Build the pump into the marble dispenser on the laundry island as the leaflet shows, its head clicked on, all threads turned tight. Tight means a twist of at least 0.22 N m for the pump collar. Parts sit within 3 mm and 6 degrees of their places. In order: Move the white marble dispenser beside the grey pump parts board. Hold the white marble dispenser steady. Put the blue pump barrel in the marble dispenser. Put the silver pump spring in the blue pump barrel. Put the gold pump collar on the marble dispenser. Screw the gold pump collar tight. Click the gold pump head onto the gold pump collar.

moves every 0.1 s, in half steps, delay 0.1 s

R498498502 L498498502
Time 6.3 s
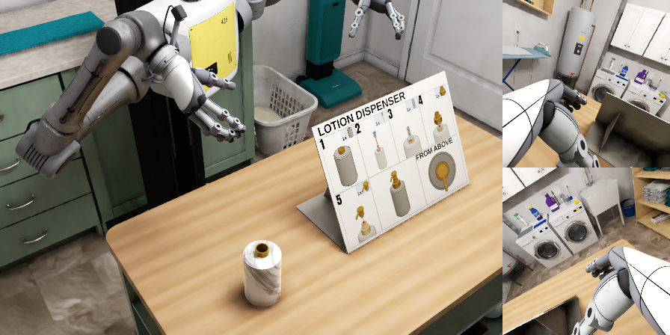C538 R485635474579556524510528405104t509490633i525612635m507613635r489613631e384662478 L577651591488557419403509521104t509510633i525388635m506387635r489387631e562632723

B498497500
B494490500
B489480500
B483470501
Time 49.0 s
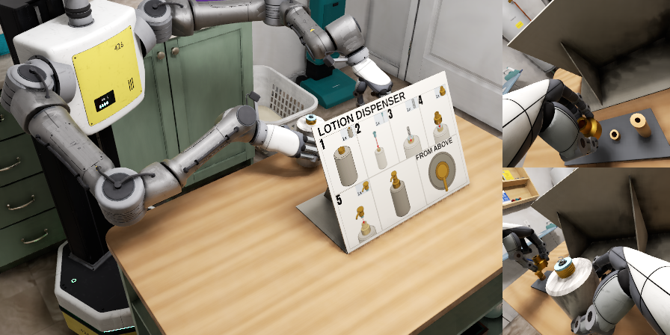C538 R530705540556553564575500434068t512509634i525593635m507594635r489591632e422684463 L573695558501600500417501556028t515472634i526427636m506428635r489454561e512657652

Rt500535494 L461468485500462502500t503470490
Rt500536494 L461468485500462502500t502471490m500513495
Rt500536493i499481498 L461470485500462500500t502472490i498516495
Rt500536493 L463470485502460500500t502472491
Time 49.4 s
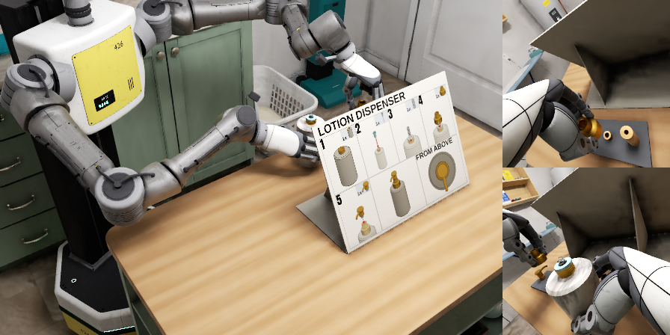C538 R530705540556553564575500434068t512509634i525593635m507594635r489591632e422684463 L565689555501600499405501531028t515472634i526428636m507428635r489454560e513654648

Rt500536493 L461470485502460502500t502473491i498515495m499512495
Rt500535494 L460470483502462502500t502473491
Rt500536494 L460468483502462500500t502474492m499512496
Rt500536493 L463468485502462500500t502473492e504480446
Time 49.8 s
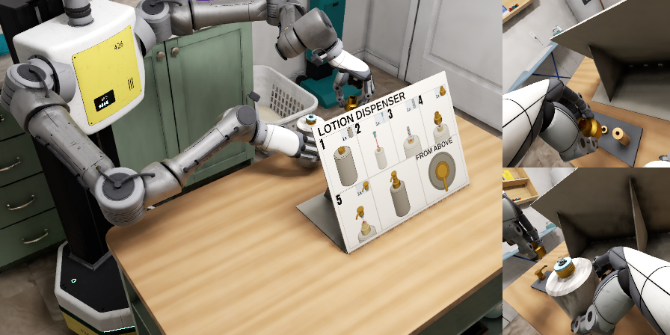C538 R530705540556553564575500434068t512509634i525593635m507594635r489591632e422684463 L558683552501600500400501502028t515472634i526428635m506428635r489454560e514651640

Rt500536493 L461472485502462502500t502472491e502466450
Rt500536493 L461474485502462502500t502472491e498450454
Rt500535494 L458476483500462502500t502472491e496440452
Rt500536493 L458484483500462502500t502472491m500512495e494444450
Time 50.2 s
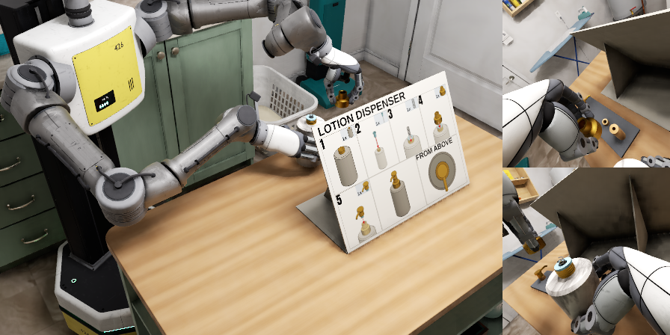C538 R530705540556553564575500434068t512509634i525593635m507594635r489591632e422684463 L551678549501600500403501474029t515472634i526428635m506428635r489454560e515644631

Rt500535494 L458486483500462502500t502472491e490440451
Rt500535494 L458490483502462502500t502472491e488446447
Rt500535494 L457494486502462500500t502472491e486450447
Rt500535494 L456498484500462500500t502472491e484450447
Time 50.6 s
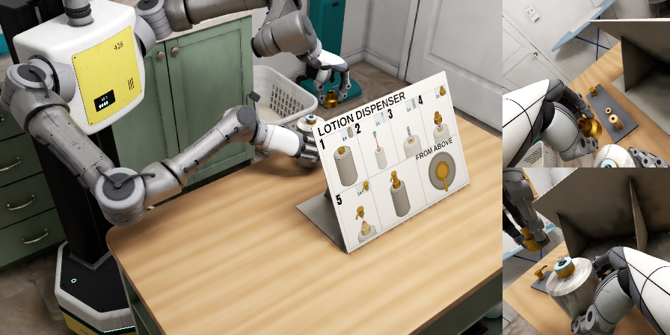C538 R530705540556553564575500434068t512509634i525593635m507594635r489591632e422684463 L543676545500600500414500449029t515472634i526428635m506428635r489454560e513632622

Rt500535493 L455502484500460500500t502472491e480448447
Rt500535494 L456506484500462502500t502472490e477454446
Rt500535494 L456508484500464502500t502472490e478462448
Rt500535494 L467506489500472502500t502472490e485478459
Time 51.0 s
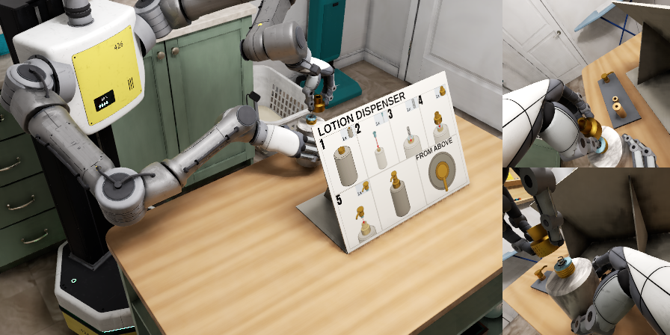C538 R530705540556553564575500434068t512509634i525593635m507594635r489591632e422684463 L534677542500600500432500427028t515472634i526428635m506428635r489454560e509621613

Rt500535493 Lt503471490i497516495m500513495
Rt500535493 L494500500t502474492i497514496m500511496
Rt500535494 L496498500500500500500t502478494i498512497m500509497
Rt500535494 Lt502478494
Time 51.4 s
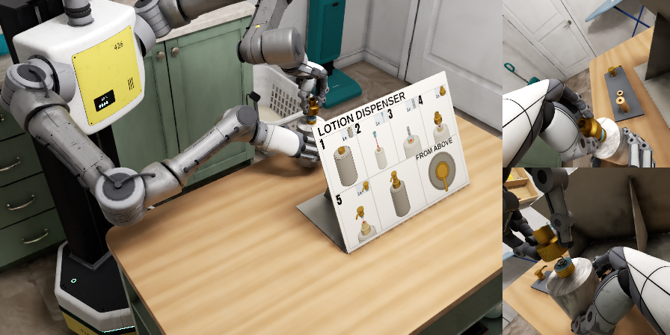C538 R530705540556553564575500434068t512509634i525593635m507594635r489591632e422684463 L531678541500600500439500421029t515472634i525428635m507428635r489454560e507618608

Rt500535494 Lt502479494
Rt500535494 L498500502t502479494
Rt500535494 L500506504t502478494e498498494
Rt500535494 L500512502t502478494e495494492
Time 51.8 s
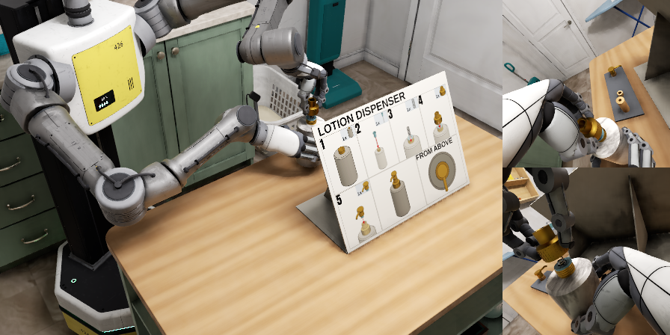C538 R530705540556553564575500434068t512509634i525593635m507594635r489591632e422684463 L531678541500600500439500421029t515473634i526428636m507428635r489454560e507618608

Rt500535494 L498514500t502478494e495494490
Rt500535494 L498516500t502478494e497496490
Rt500535493 L498516502t502478494e497496490
Rt500535493 L498514502t502478494e497496490
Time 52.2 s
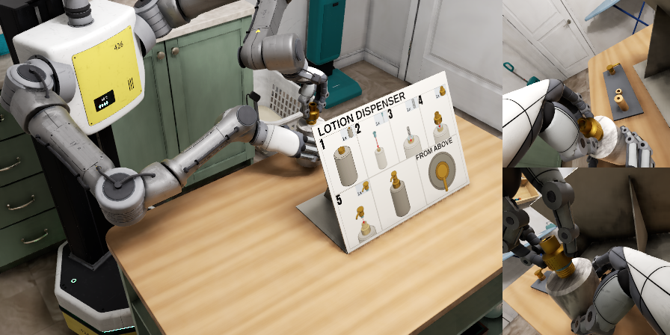C538 R530705540556553564575500434068t512509634i525593635m507594635r489591632e422684463 L531682541500600500439500421029t515473634i526428636m507428635r489454560e506616608

Rt500535494 L496510500t502478494e495494490
Rt500535494 L496504500500524500500t502478494e490476503
Rt500535494 L498500500500566500500t502476493i498513496m499510496e495472539
Rt500535494 L498500500500596500500t502473491i498515495m499512495
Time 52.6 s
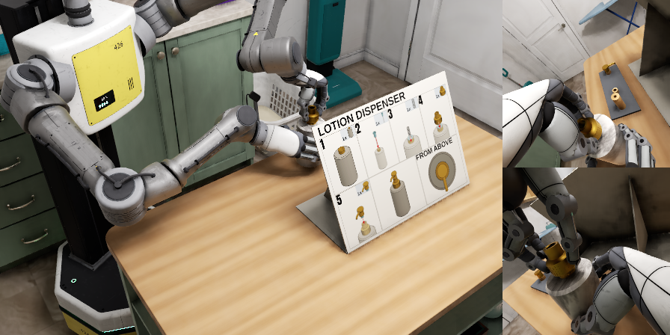C538 R530705540556553564575500434068t512509634i525593635m507594635r489591632e422684463 L531684541500600500430500429029t515473634i526428636m507428635r489454560e505613608

Rt500535494 L498500502498608500500t502476493i498513496m500510496
Rt500535494 L498500502498608500500t502473491i498514496m500511496
Rt500535494 L498500500498608500500t503470489i498516495m500512495
Rt500535494 L498500500498610500500t503468489i498517495m500513495
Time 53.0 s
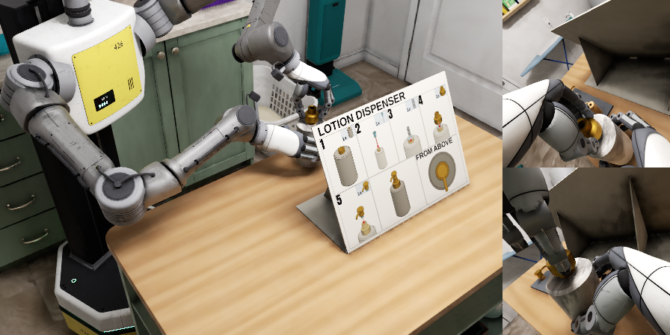C538 R530705540556553564575500434068t512509634i525593635m507594635r489591632e422684463 L531684541500600501400500497029t515473634i525428635m506428635r489454560e506612625

Rt500535494 L498500500498610500500t503468489e502532596
Rt500535494 L498500500498610500500t503468489
Rt500535494 L498500500498610502500t503468489e493516563
Rt500535494 L500500500498604502500t503469489i498516495
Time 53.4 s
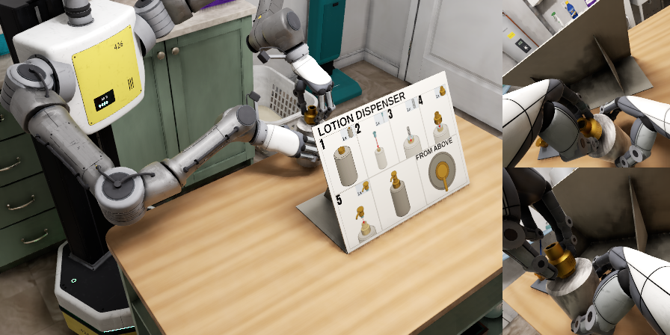C538 R530705540556553563575500434068t512509634i525593635m507594635r489591632e422684463 L531684541500600502428499570028t515473634i525428635m507428635r489454560e506618645

Rt500535494 L500500500496594502500t503470489
Rt500535494 L500500500498590500500t503470489e510526499
Rt500535494 L500500498498592500500t503470490m499512496e527564482
Rt500535494 L500500498500596502500t503470490
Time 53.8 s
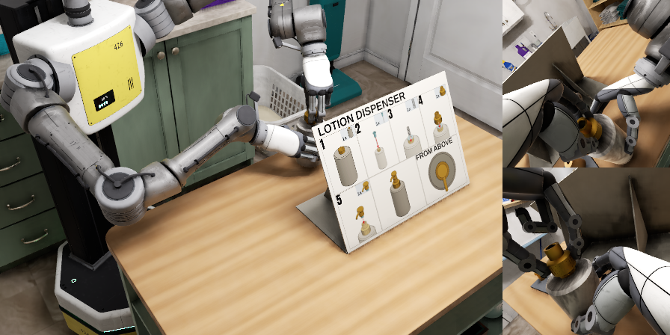C538 R530705540556553563575500434068t512509634i525593635m507594635r489591632e422684463 L532684541501600501489499599028t515472634i525428635m507428635r489454560e506620650

Rt500535494 L498500500500602502500t503470490
Rt500535494 L496500498500608502500t502471490
Rt500535494 L498500498500610502500t502471490
Rt500535494 L498500498502610502500t502471490
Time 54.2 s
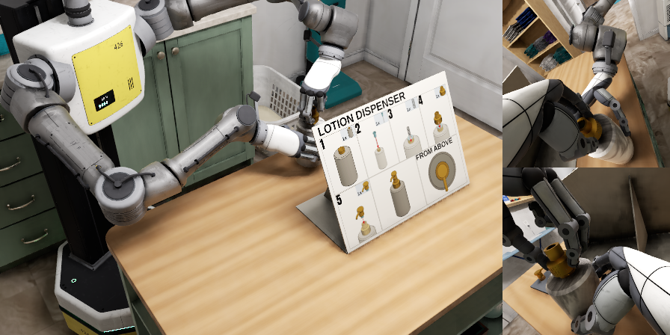C538 R530705540556553563575500434068t512509634i525593635m507594636r489591632e422684463 L532684541501600499559500581028t515472634i525428635m506428635r489454560e512633641

Rt500535494 L496500498502610502500t502471490e505520369
Rt500535494 L496500498504606502500t502472490
Rt500535494 L496498496504574500500t502472490e490500404
Rt500535494 L496498498502532500500t502472491
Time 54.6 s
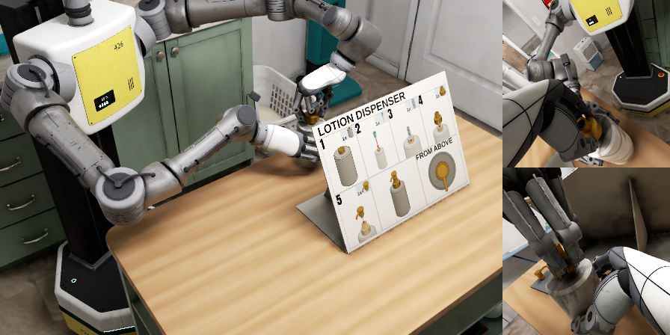C538 R531705540556553563575500434068t512509634i525593635m507594635r489591632e422684463 L532685541500600499598500518028t515472634i525428635m506428635r489454560e514638619

Rt500535494 L496498500502508500500t502472491
Rt500535494 Lt502472491
Rt499535494 Lt502472491
R496498500t499535494 Lt501476493i499514496m500510496
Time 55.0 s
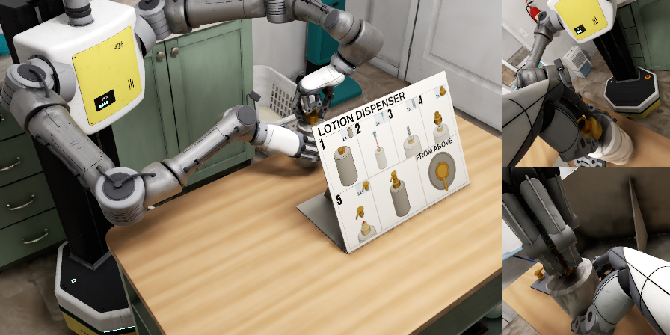C538 R531705540556553563575500434068t512510634i525593635m507594636r489591632e422684463 L532684541500600499599500511028t515472634i525428635m506428635r489454560e513637614

Rt499535494 Lt500490498i499506499m500504499
Rt499535494 Lt500500499i499500500m499500500
Rt499535494 Lt500501500i499499500m500499500
Rt499535494 Li500499500
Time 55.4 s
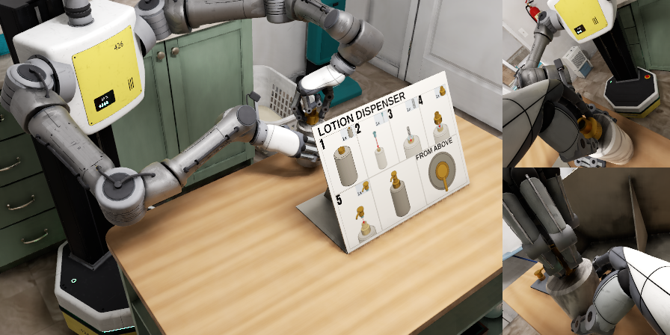C538 R530705540556553564575500434068t512510634i525593635m507594636r489591632e422684463 L532684541500600500599500511031t515474634i525426636m506427635r489454560e513637614

Rt499535494 Lm500499500
Rt499535493 Lt500501500i500498500m500498500
Rt499535493 Lt499505500i500494500m500494500r500501502
Rt499535494 Lt499506500r500501506
Rt499535494 Lt499503500r500503507
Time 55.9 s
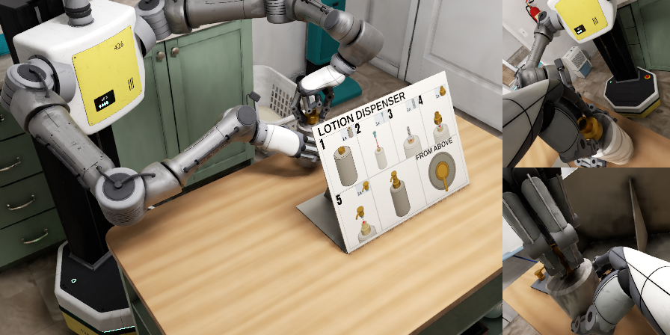C538 R530705540556553564575500434068t512509634i525593635m507594636r489591632e422684463 L532685541500600500599500511037t514476634i525423636m506424635r489454560e513637613

Rt499535494 L496498500500496500500r500502507
Rt499535494 L496498500500464500500r500501505
Rt499535493 L496498502500424500500i500501500
Rt499535493 L498498504500398500500m501500500r500500502e502488602
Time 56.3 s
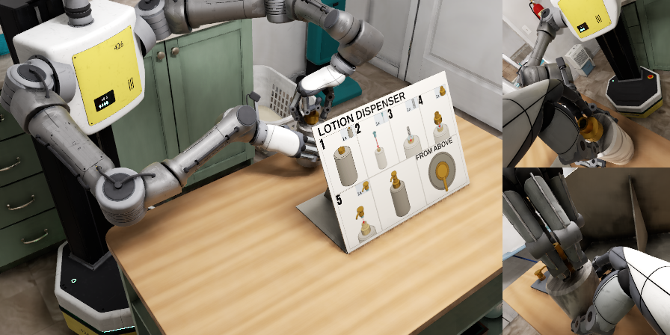C538 R530705540556553564575500434068t512509634i525593635m507594636r489591632e422684463 L531685540500600500598500521043t514479634i525419636m506420635r489457569e513637616

Rt499535493 L498496504498390500500
Rt499535494 L498496500498390500500e486466601
Rt499535494 L496496500498390498500
Rt499535494 L496494500496396498500
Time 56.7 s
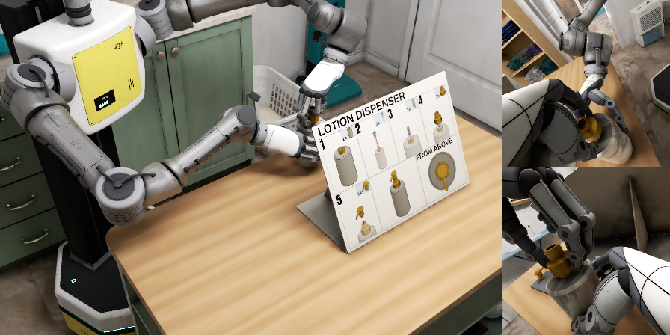C538 R530705540556553563575500434068t512510634i525593635m507594635r489591632e422684463 L532685541500600502557499582043t514479634i525420636m507420635r489457571e512632638

Rt499535494 L496494500496404498500e474444548
Rt499535494 L496496500496408498500
Rt499535494 L494496498496410498500
Rt499535494 L492496499496412498500e488470499
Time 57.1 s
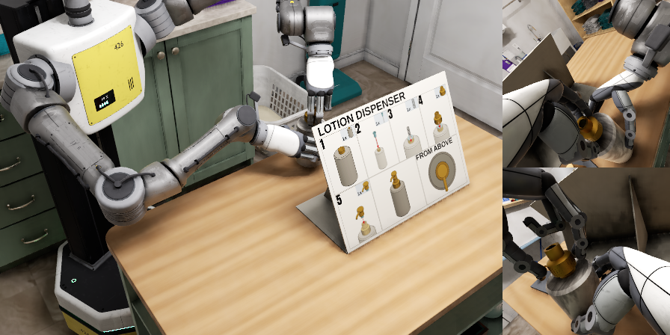C538 R530705540556553564575500434068t512510634i525593635m507594636r489591632e422684463 L532685541500600502489498599043t514479634i525420636m507420635r489457571e507621649

Rt499535494r501495500 L494498498498406498500e496476478
Rt499535494 L494498498500396498500
Rt499535494 L496498496500392498500
Rt499535494 L498496496500390498500e507482415
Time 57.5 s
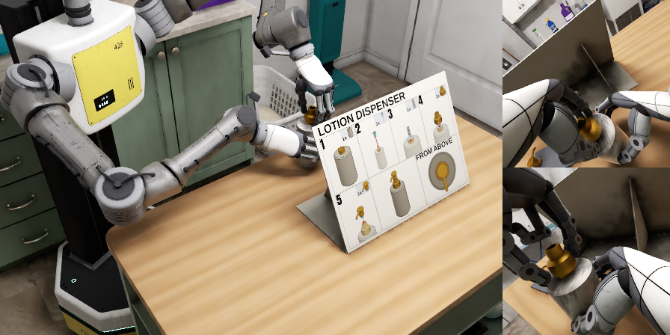C538 R530705540556553564575500434068t512510634i525593635m507594636r490591632e422684463 L531685541499600501429499570043t514479634i525420636m507420635r489457571e505616647

Rt499535494 L498496496500390498500
Rt500535494 L496494498502390498500e497476388
Rt500535494 L496494498504390498500
Rt500535493 L498496498504390498500e488488383
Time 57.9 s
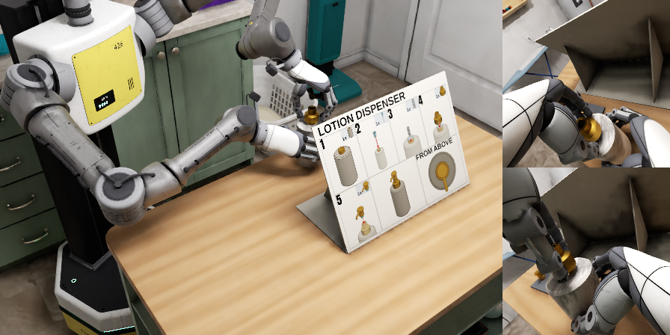C538 R530705540556553564575500434068t512509634i526593635m507594636r490591632e422684463 L532685541498600499400498499043t514479634i525420636m507420635r489457571e506612629

Rt500535494 L498498498504390498500
Rt500535494 L496496498504396498500e473486392
Rt500535494 L494494498504430500500e473482422
Rt500535493
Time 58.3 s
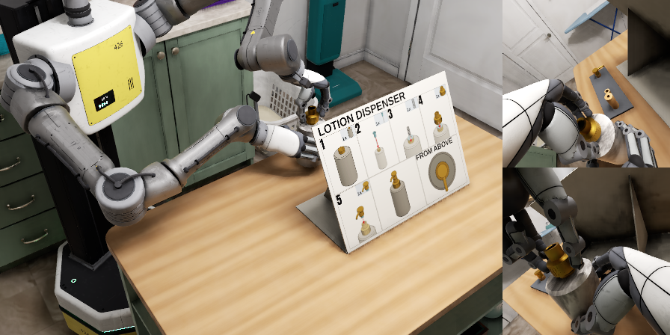C538 R530705540556553564575500434068t512509634i526593635m507594635r490591632e422684463 L532685541499600499429499429043t514479634i525420636m507420635r489457571e503609608

Rt500535493 L498496500
Rt500535494 L498498500500500498500
Rt500535494
Rt500535494
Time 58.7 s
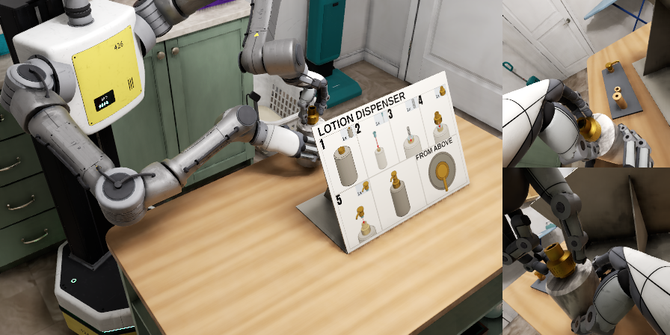C538 R530705540556553564575500434068t512510634i526593635m507594636r490591632e422684463 L531685541500600500439500421043t514479634i525420636m507420635r489457571e501607604

Rt500535494
Rt500535494
Rt500535494 L498498502
Rt500535494
Rt500535494r500495500
Rt500535494
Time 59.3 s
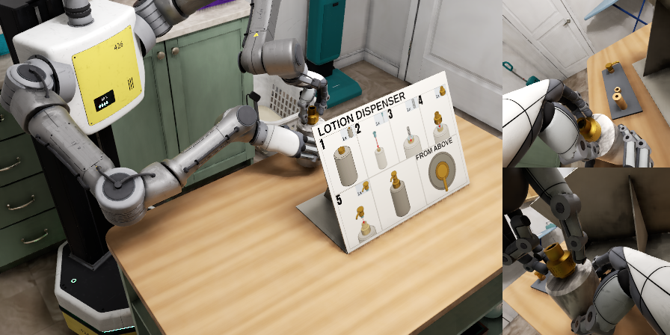C538 R530705540556553564575500434068t512510634i526593635m507594636r490591632e422684463 L532685541500600500439500421043t514479634i525420636m507420635r489457571e501607604

Rt500535494
Rt500535494
Rt500535494 Lt500497501i500505500m500503500
Rt500535494 Lt501496501i500506500m500505500
Rt500535494 Lt501495500i500506500m500505500
Rt500535494 Lt501494500i500504500m500505500
Rt500535494 Lt500496499i500503499m500501499
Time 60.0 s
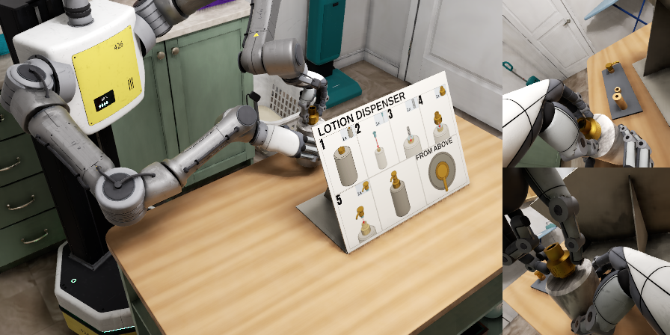C538 R530705540556553564575500434068t512509634i526593635m507594636r490591632e422684463 L532685541500600500439500421033t514475634i525426636m507425636r489457571e501607604

Rt500535494 Lt501487497i499507498m499505498r500499498
Rt501535494 Lt502477493i499512496m499510496r500500497
Rt501535494 Lt502477493m499511496r500500497
Rt501535494 L498498502500520500500t502477493i498513496m500511496r500500497
Rt501535494 L498498502500560500500t502478494r500500497
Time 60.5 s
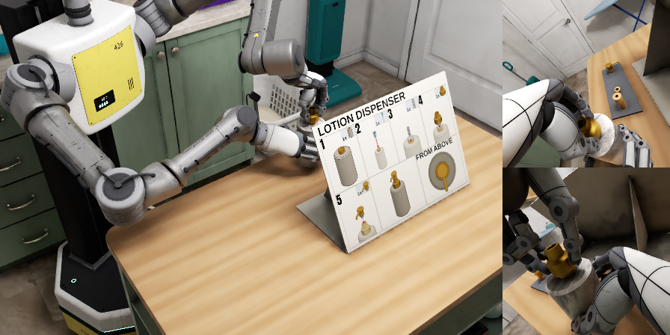C538 R530705540556553564575500434068t512510634i526593635m507594636r490591632e422684463 L532685541500600500438500422029t515472634i526428635m506426635r489457568e501607604

Rt501535494 L498498502500594500500t501478494i498512497m500510497r500500497e514498573
Rt501535494 L498498502500608500500t501478494r500500497
Rt501535494 L496498502500610500500t501479494i499511497m500509497r500499497
Rt501535494 L496498502498610500500t501481495i499510498m500508498r500499497e513520607
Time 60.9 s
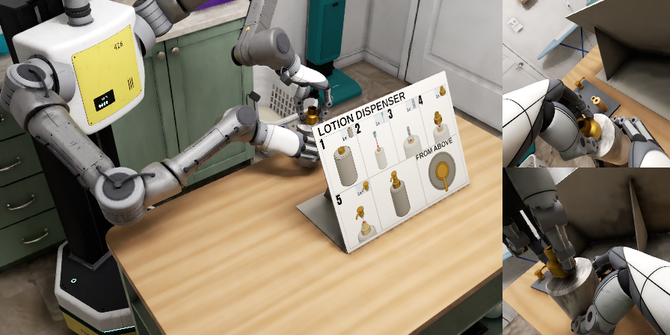C538 R530705540556553564575500434068t512510634i526593635m507594636r490591632e422684463 L531685541500600501403500476029t515472634i526428635m506427635r489456564e503607618

Rt501535494 L498498502498610500500t501483496i499509498m500507498
Rt501535494 L498498502498610500500t500484496r500499498
Rt501535494 L498498502498610500500t500486496i498508498m500506498e499526586
Rt501535494 L498498502498608500500t500487497i498507498m500505498r500498499
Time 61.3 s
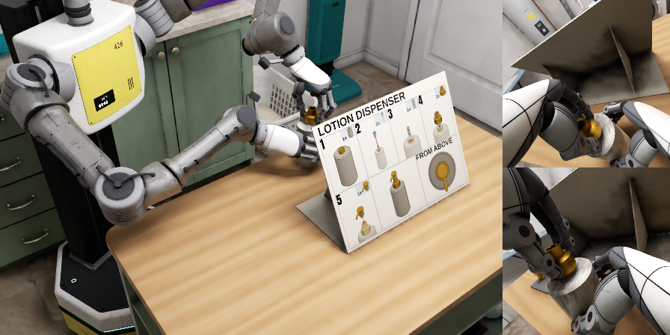C538 R530705540556553563575500434068t512509634i526593635m507594636r490591632e422683463 L531685541500600501415499552029t515472634i526428636m507427635r489455561e505611639

Rt501535494 L498498502496604500500t500488497
Rt501535494 L500498502498594502500t500487497
Rt501535494 L500498502498584502500t500485496i499509498m500507498
Rt501535494 L500498500498584500500t500484496i499510498e523556492
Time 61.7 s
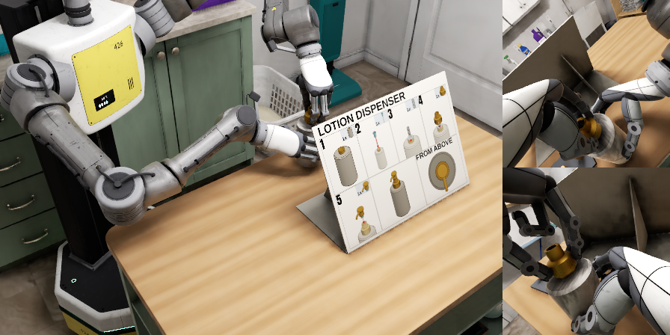C538 R530705540556553563575500434068t512510634i526593635m507594636r490591632e422684463 L531685541500600501470499595029t515472634i525427636m507426635r489453560e504613649

Rt501535494 L500498500500590500500t500484496e535582481
Rt501535494 L500498500500596502500t500484496
Rt501535494 L498498498500604502500t500485496
Rt501535494r500495499 L498498498500608502500t500486497i498509498
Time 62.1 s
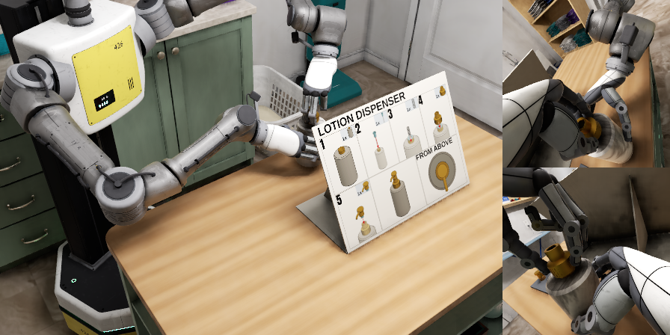C538 R530705540556553563575500434068t512510634i525593635m507594636r490591632e422684463 L532685541501600500535499594029t515472634i526427636m507426635r489453560e509626646

Rt501535494 L498498498500610502500t499487497m500506498e521544388
Rt501535494 L498498498502610502500t499487497i499508498
Rt501535494 L498498498502610502500t499488497e499520370
Rt501535494 L498498498504590502500t499489497m500506498
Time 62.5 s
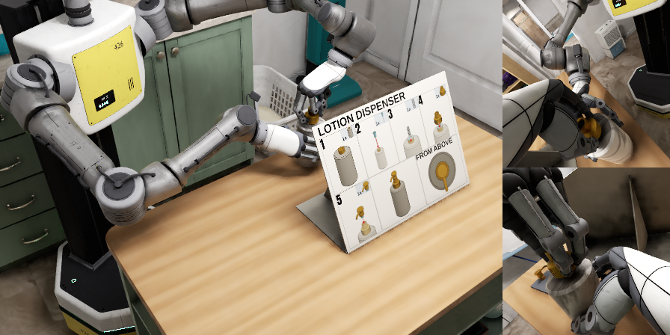C538 R530705540556553564575500434068t512509634i526593635m507594636r490591631e422684463 L532685541500600499591500542029t515472634i526427636m507426635r489453560e513635627

Rt501535494i498480499 L496498498504550500500t499489497
Rt501535494 Lt499489498
Rt501535493 Lt499488497
Rt501535494i498480498 Lt499486497
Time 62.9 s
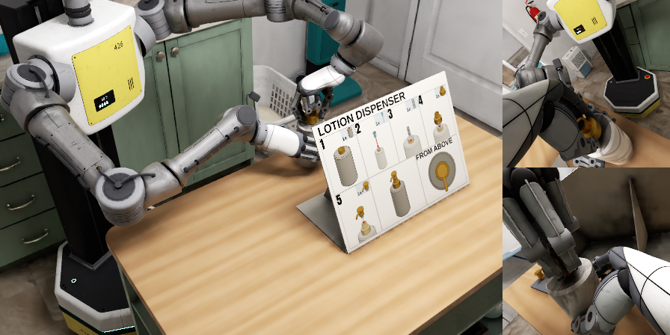C538 R530705540556553563575500434068t512510634i525593636m507594636r489591631e422684463 L532685541500600500599500511030t515472634i526428636m507426635r489453560e513636614

Rt501535494 Lt499487497
Rt501535494 Lt499489497i499507498m500505498
Rt501535494 Lt500496499i499503499m500502499
Rt501535494 Lt500501500i500499500m500499500
Rt501535494
Rt501535493 Lt500501500i500499500m500499500
Rt501535493 Lt500501500i500499500m500499500
Rt501535494 Lt500503500i500497500m500497500
Rt502535494 Lt499505500i500493500m500495500r500501503
Rt502535494 Lt499504500i499495500r500502506
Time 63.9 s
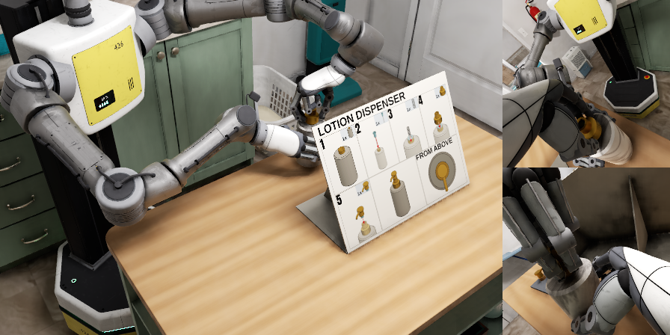C538 R530705540556553564575500434068t512509634i525593636m507594636r489591631e422684463 L532685541500600500599500511035t514475634i526425636m507423635r489453560e513636614

Rt502535493 Lm500498500r500503507
Rt502535493 L496498500500496500500r500502506
Rt502535494 L496498500500460500500r500501504e503494532
Rt502535494 L498498500500418500500r500500503
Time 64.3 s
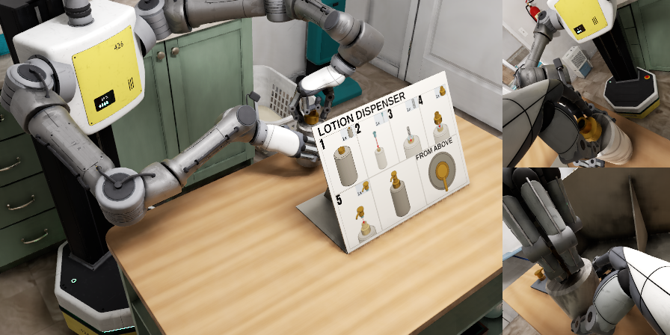C538 R530705540556553564575500434068t512509634i525593636m507594636r489591631e422684463 L532685541500600500599500512043t514479634i525420636m507420635r489456568e513636614

Rt502535494 L498496502498396500500e500476600
Rt502535494i498481498 L496496502498392500500
Rt502535493 L496496500498390498500
Rt502535494 L496496500498390498500e475452590
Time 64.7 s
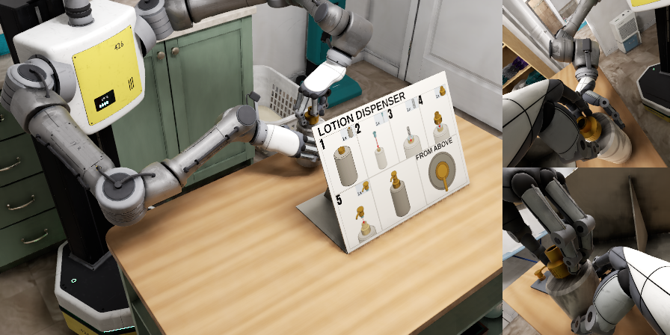C538 R530705540556553564575500434068t512509634i525593636m507594636r489591631e422684463 L532685541500600501571499571043t514479634i525420636m507420635r489456571e512631633

Rt502535494 L496496500496394498500
Rt502535493 L494496500496400498500e470436545
Rt502535493 L494498498496408498500e470434523
Rt502535493 L494496498496414498500
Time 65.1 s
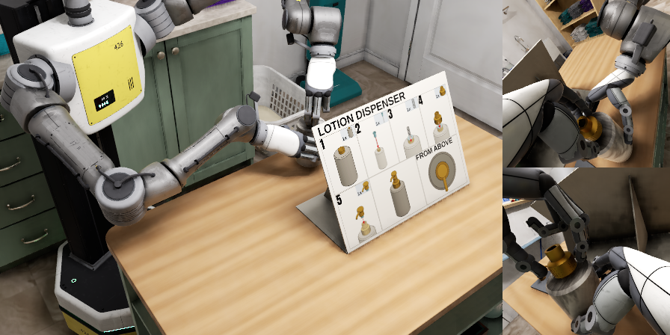C538 R530705540556553564575500434068t512509634i525593635m507594636r489591631e422684463 L532685541500600502502498600043t514479634i525420636m507420635r489456571e507619647

Rt502535494 L492496499496414498500e486466495
Rt502535494 L494498498498408498500e495478482
Rt501535494r499495500 L496498498498402498500
Rt501534494 L498498496500394498500
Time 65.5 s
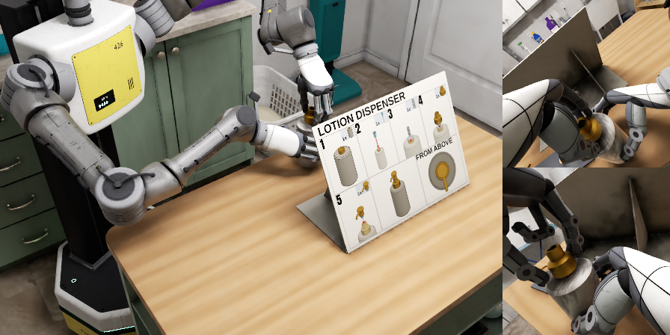C538 R530705540556553564575500434068t512509634i525593635m507594636r489591631e422684463 L531685542499600501442499582043t514479634i525420636m507420635r489456571e503610647

Rt501534494r500495500 L496498496500392498500e503480413
Rt501534494 L496496496500392498500
Rt501534494 L498496498502390498500e493474386
Rt501534494 L498498498504390498500
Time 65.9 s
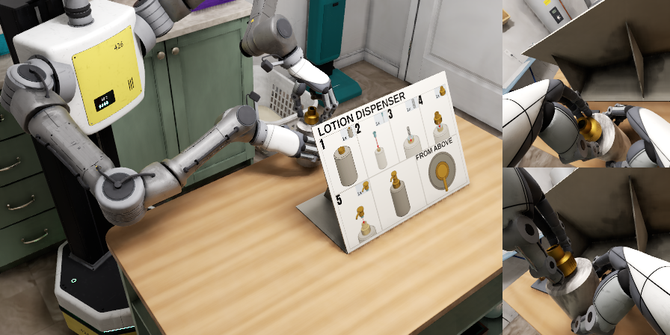C538 R530705540556553564575500434068t512509634i525593635m507594636r489591631e422684463 L531685541499600499402499519043t514479634i525420636m507420635r489456571e503607633

Rt501534494 L496498498504390498500e484488379
Rt501534494 L496498498504390500500
Rt501534494 L496496498504396500500
Rt501534494 L496496498504430500500
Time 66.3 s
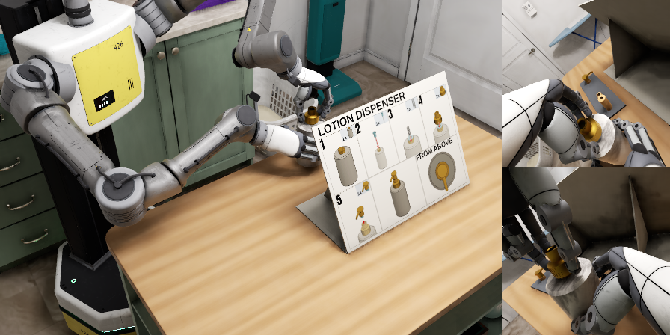C538 R530705540556553564575500434068t512509634i525593635m507594636r489591631e422684463 L532685541500600499418499443043t514479634i525420636m507420635r489456571e501604611

Rt501534494 L496498498502470500500
Rt501534494i498482498 L496498502
Rt501534494
Rt501534494 Lt500498500i500503500m500501500
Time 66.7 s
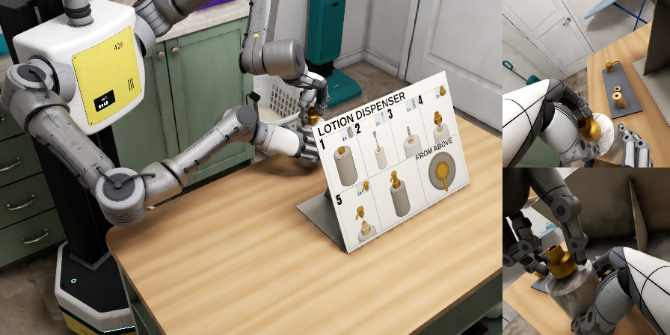C538 R530705540556553564575500434068t512509634i525593635m507594636r489591631e422684463 L532685541500600499439499420043t514479634i525420636m507420635r489456571e500605604

Rt501534494 Lt501495500i500506500m500505500
Rt501533494 Li500507500
Rt501533494 Lt501496500i500506499m500505500
Rt501533494 Lt501496500m500505500
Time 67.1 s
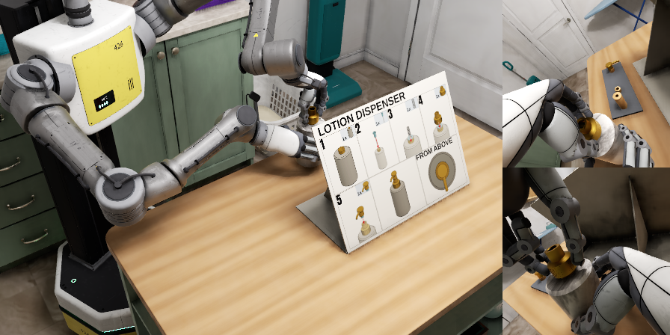C538 R530705540556553564575500434068t512509634i525593635m507594636r489591631e422684463 L531685541500600500439500421035t514475634i525425636m507424635r489456571e500605603

Rt501533494 Lt500496499i500504499m500502499
Rt501533494m500490499 Lt501484496i499509498m500506498r500500498
Rt501533494 Lt502473491i498515496m499511495r500500497
Rt501533494 L498498500500506500500t503471490i498516495m499512495r500500497
Rt501533494 L498498500500540500500t502472491m499512495r500500497e504494522
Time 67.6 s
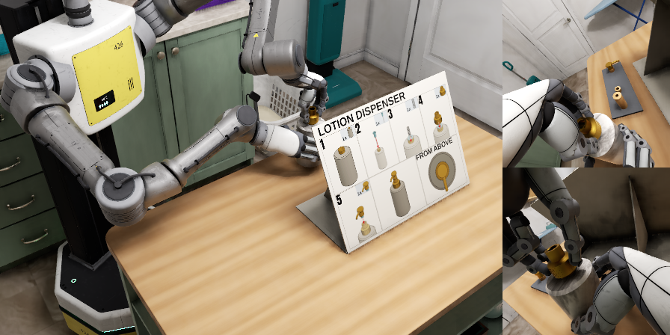C538 R530705540556553564575500434068t512509634i525593635m507594636r489591631e422684463 L531685541500600500439500421029t515472634i526427635m507427634r489456569e500605603

Rt501533495i499482499 L498498500500580498500t502476493i498515496m500511497r500500497
Rt501533494 L498498502500604498500t501481495i499512497m500507498r500500497
Rt501533494 L498498502500610500500t501480495m500507498r500499497e518510599
Rt501533494m500489499 L498498500498610500500t501480494r500499497
